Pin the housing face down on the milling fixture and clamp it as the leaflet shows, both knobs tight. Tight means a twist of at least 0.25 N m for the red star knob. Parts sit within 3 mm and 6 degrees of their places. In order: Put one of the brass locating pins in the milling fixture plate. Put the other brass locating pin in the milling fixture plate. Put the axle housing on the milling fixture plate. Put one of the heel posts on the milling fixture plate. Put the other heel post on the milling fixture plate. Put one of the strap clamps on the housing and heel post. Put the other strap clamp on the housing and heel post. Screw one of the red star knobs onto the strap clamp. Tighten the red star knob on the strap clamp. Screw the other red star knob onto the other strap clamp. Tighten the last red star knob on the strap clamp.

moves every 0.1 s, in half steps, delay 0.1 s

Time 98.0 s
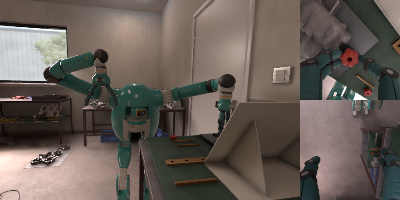C506 R436523436500600500599500514126t500425646i512574647m488574647e367488451 L591552425500600500433500425036t500528645i512474646m488475646e608499499

L495498536501482502500
L497498545501476502500
L507500545500474500500t500496499
L520500539502474499500t500494499
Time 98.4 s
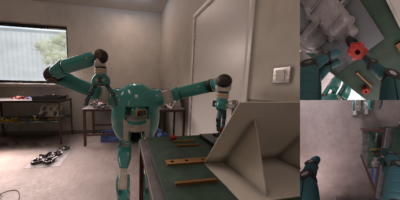C506 R436523436500600500599500514126t500425646i512574647m488574647e366488451 L590551432500600500443500418047t500535646i512471646m488472646e610498505

L536500524502472499500t500491498
L547502509500470500500t500490498
L552502485499468498500t500493498
L535502469500470500500
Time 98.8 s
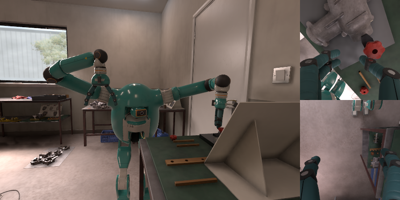C506 R436523437500600500599500514126t500425646i512574647m488574647e366488451 L595551439500600500459500409037t500526644i512471646m488472646e611498512

L510502461500470500500t500502501
L492500460500472500500t500505502
L476500462500474500500t500508503
L460500467500474500500t500510503
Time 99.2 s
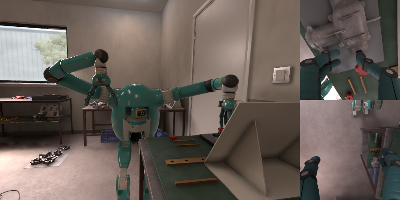C506 R436523436500600500599500514126t500425646i512574647m488574647e367488451 L599552432500600500480500402033t500521643i512471646m488472646e610498506

L447500481500476500500t500510502
L441502498502478499500t500506501
L450500516502476499500
L464500528501474502500t500499500
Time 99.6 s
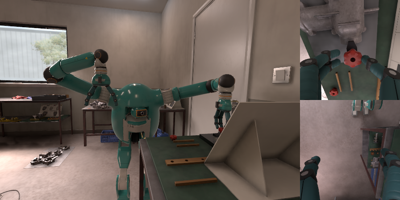C506 R436523436500600500599500514126t500425646i512574647m488574647e367488451 L590552427500600500500500400045t500534646i512471646m488472646e609499501

L479500534501474502500
L491500541503474501500t500495499
L510500541502472499500t500492499
L530502535502472499500t500491499
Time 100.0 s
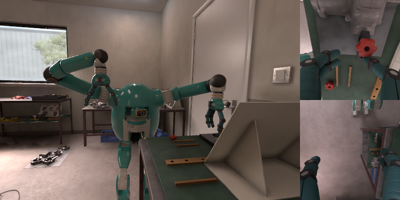C506 R436523436500600500599500514126t500425646i512574647m488574647e366488451 L584552433499600500518500402049t500538646i512471646m488472646e610498505

L549502519502470499500t500492499
L550502497500470500500
L536502477500470500500t500503501
L522502463500472500500t500506501
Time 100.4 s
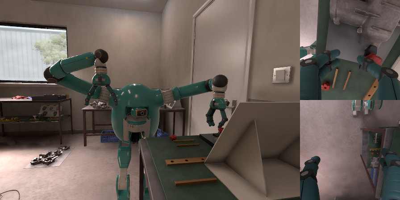C506 R437523437500600500599500514126t500425646i512574647m488574647e367487451 L591552438499600500537500407034t500523644i512471646m488472646e611498511

L507502454500474500500t500509502e492500460
L492502449500474500500t500512502e488498451
L471500451500476500500t500513502e487498453
L456502462500476500500t500508501
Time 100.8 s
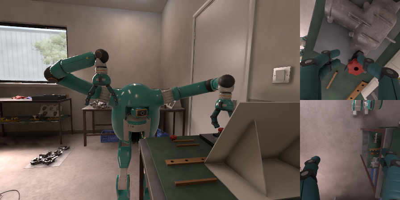C506 R437522437500600500599500514126t500425646i512574647m488574647e367487451 L594552431500600500557500418039t500528645i512471646m488472646e609498504

L453500480500476500500
L455500497500474500500t500498500
L460500514500474500500t500495500
L467500524501476502500t500493499
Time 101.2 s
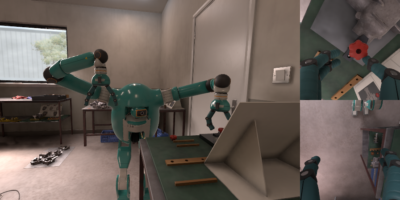C506 R436523436500600500599500514126t500425646i512574647m488574647e366487451 L584552425500600500571500430048t500537646i512471646m488472646e607498497

L482502535503474501500t500491499
L501502545502472499500t500490498
L526502541502470499500t500494499
L538502523503472501500
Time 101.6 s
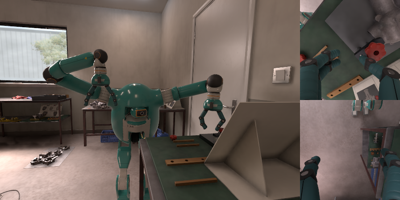C506 R436523436500600500599500514126t500425646i512574647m488574647e366487451 L579552431500600499583499444038t500527645i512471646m488472646e608497501

L542504502503472501500t500503501
L541504485500472500500t500506501
L535502470500474500500t500510502
L529502454500474500500t500514503
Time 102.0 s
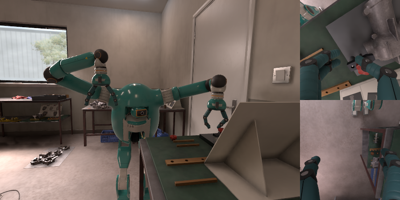C506 R436523437500600500599500514126t500425646i512574647m488574647e367487451 L586552434500600501593500463030t500519642i512471646m488472646e610497506

L511502442497476499500t500515503
L490504439498478501500t500510502
L475502454500476500500
L469500472500474500500t500500501
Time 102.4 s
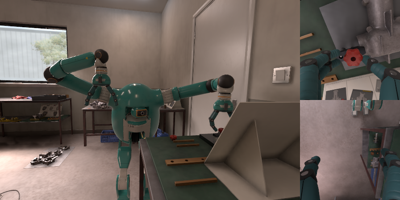C506 R436523436500600500599500514126t500425646i512574647m488574647e367488451 L589552424500600500598500482046t500535646i512471646m488472646e608498497

L464500487500474500500t500495499
L461500499500474500500t500493499e493492488
L463500515502474499500t500490498e498492501
L471500536503474501500t500488498e505492517
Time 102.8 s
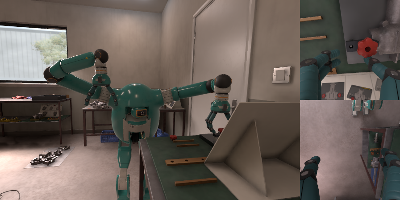C506 R437523436500600500599500514126t500425646i512574647m488574647e367487451 L582552419500600499600500501050t500538646i512471646m488472646e605498492

L492500549503472501500t500491498
L514502544500470500500t500499500
L529504529503472501500
L540504514503474501500t500504502
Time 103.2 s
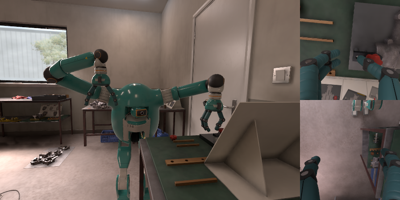C506 R436523437500600500599500514126t500425646i512574647m488574647e366487451 L579552427500600499598500521035t500523643i512471646m488472646e607497497

L547502498500472500500t500508502
L552502485499474498500t500513504
L550502473499478498500t500518504
L541502464497486499500t500520504
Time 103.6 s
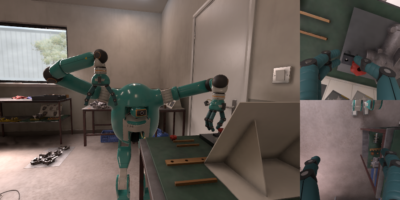C506 R436523437500600500599500514126t500425646i512574647m488574647e366487451 L585552429499600502592500539029t500517642i512471646m488472646e608497500

L522508476498496501500t500510501
L514504498t500503500
L508498510t500496499m500499500
L504500505500500500500t500494499
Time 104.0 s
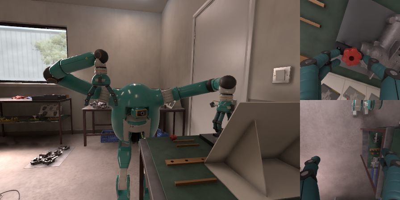C506 R436523436500600500599500514126t500425646i512574647m488574647e367487451 L592553424500600500589500546049t500537646i512471646m488472646e608498499

L502502499t500494499
Lt500497500
L497498499
L496496491i500499500
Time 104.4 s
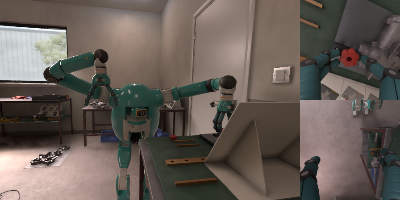C506 R436523436500600500599500514126t500425646i512574647m488574647e367487451 L592553425500600500589500546043t500531645i512471646m488471646e608498499

L493498477
L489500468
L485500463
L474500469
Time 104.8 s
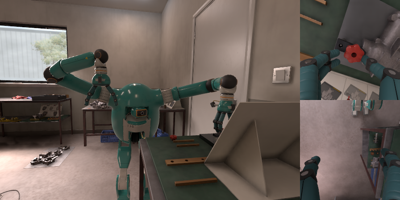C506 R436523436500600500599500514126t500425646i512574647m488574647e367487451 L591553421500600500589500546045t500533646i512470646m488471646e607498495

L465500478t500495499
L456500494
L453500511t500492499
L459500532t500492499
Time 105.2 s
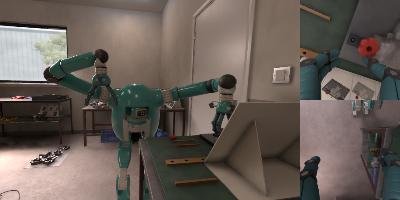C506 R437523436500600500599500514126t500425646i512574647m488574647e367487451 L585553415500600499589500545047t500534646i512470646m488471646e605498489

L472500548
L496500547t500501500
L513504542t500504501
L527504539t500506501
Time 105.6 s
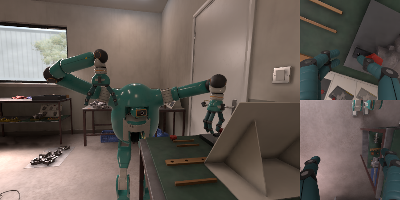C506 R436523437500600500599500514126t500425646i512574647m488574647e366487451 L579552423500600499589500545035t500523644i512470646m488471646e606498494

L539504536t500509502
L552502516t500512502
L553502493t500511502
L538502482t500507501
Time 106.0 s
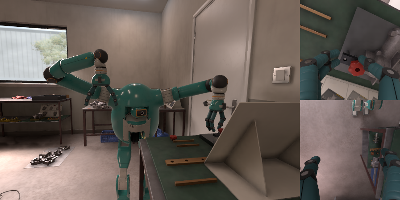C506 R436523437500600500599500514126t500425646i512574647m488574647e366487451 L586553429500600500589500546041t500529645i512470646m488471646e609498501

L520502481t500500501
L511502489t500497500
hold
hold
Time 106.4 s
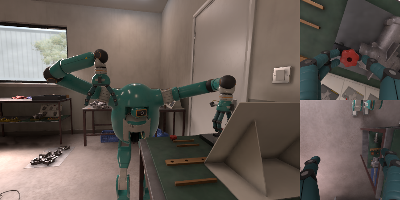C506 R436523436500600500599500514126t500425646i512574647m488574647e367487451 L592553426500600500589500546045t500533646i512470646m488471646e608498500

hold
L500500500500452500500t500495499i500504500m500503500e498492501
L500500500502412499500t500494500m500504501
L498500501502438499500
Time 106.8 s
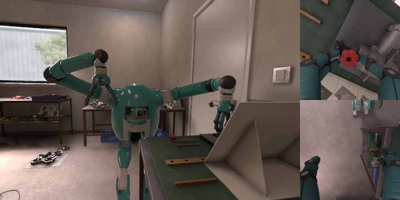C506 R436523436500600500599500514126t500425646i512574647m488574647e367487451 L592553426500600500576500565040t500529645i512472646m488472646e608498500

Lt500495500i500504500m500504500
Lt500495500i500504501m500506500
L500500500500506500500t500499499i500499500m500502499
L502500499498532501500t500493498i500504499m500506498
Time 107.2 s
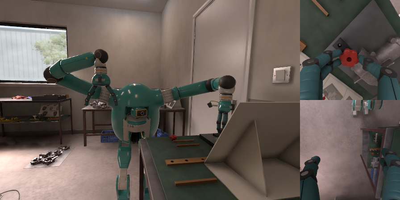C506 R436523436500600500599500514126t500425646i512574647m488574647e367487451 L592553426500600500563500578033t500525646i512475647m488475647e608498500

L502502499498562501500t500487495i500509497m500510497
L502500499498584501500t500485495i500511497m500511497
L500500500497598499500t500489497i500508498m500509498
L499500498497604499500
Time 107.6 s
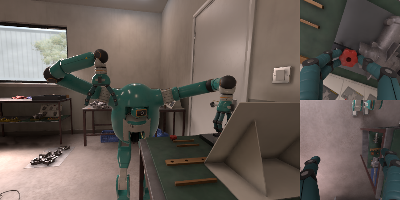C506 R436523436500600500599500514126t500425646i512574647m488574647e367487451 L592553426499600500592501538031t500523645i512475646m488475647e608498500

L499498498499608498500t500489497i500509498m500510498e498498494
L499500498499606498500m500510497
L500500500498606501500t500488496
L500500500498606501500m500510497
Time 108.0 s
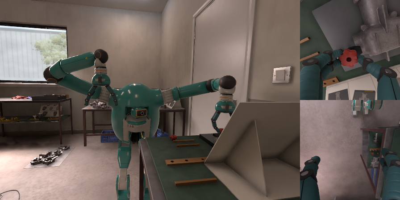C506 R436523436500600500599500514126t500425646i512574647m488574647e367487451 L592553425500600500592500460031t500524645i512475646m488476647e608498499

L500500500497604499500t500487496i500510497m500511497
L500498500497594499500t500485495i500511497m500512497e499494503
L501498502497578499500i500512496m500512496
L501500502500548500500
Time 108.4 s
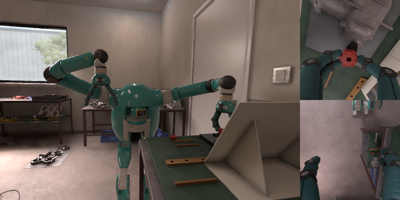C506 R436523436500600500599500514126t500425646i512574647m488574647e366487451 L592553425500600500543500410031t500524645i512475646m488476647e608499499

L505500502i500513496
L505500502500504500500
hold
L505500502500504500500t500481493i500516495m500513496
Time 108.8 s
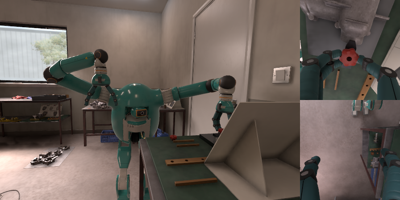C506 R436523436500600500599500514126t500425646i512574647m488574647e366487451 L591553425500600500530500404031t500524645i512474646m488477646e608498499

L505500502500518500500t500473488i500522492m500519493
L505500502499534498500t500472487i500523492m500520493
L503500501499542498500t500471487i500523492m500521493
L503500501500540500500i500523492m500522492
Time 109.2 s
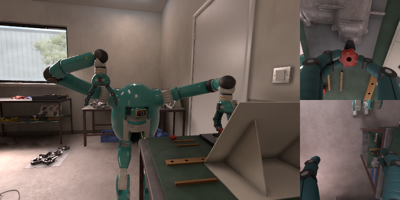C506 R436523436500600500599500514126t500425646i512574647m488574647e367487451 L591553425500600500514500401029t500523645i512475646m488477646e608499499

L505500502500526500500
hold
hold
L505500502500504500500t500478491i500518494m500515495
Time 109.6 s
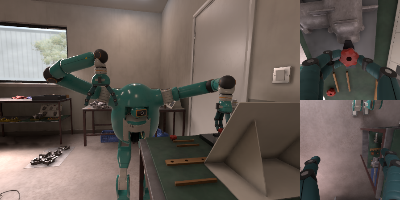C506 R436523436500600500599500514126t500425646i512574647m488574647e367487451 L591553425500600500499500400029t500523645i512475646m488478646e608499499

Lt500492498i500506499m500505499
Lt500501500i500499500m500499500
L505496502t500502500i500498500m500498500
L495480504499506498500t500503500i500497500m500497500
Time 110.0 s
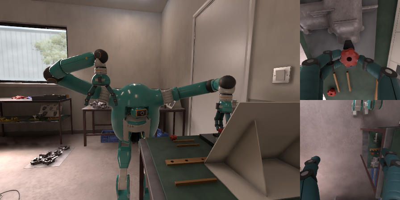C506 R436523436500600500599500514126t500425646i512574647m488574647e367487451 L591553425499600500498500400033t500525645i512474646m488476647e608499499

L478462509499514498500t500503500i500495500m500497500
L445462518500528500500t500505500m500494500
L416474528500542500500
L405492532500550500500
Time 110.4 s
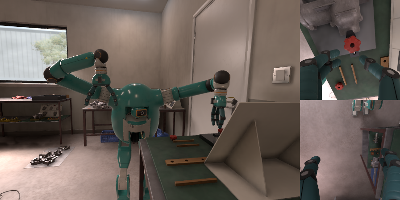C506 R436523436500600500599500514126t500425646i512574647m488574647e367487451 L583547428500600500483500402042t500530645i512470646m488472647e608497499

L403504533501550502500
L403516533501550502500e492496481
L403522533501550502500i500500501e489496474
L407526532501548502500e486500467
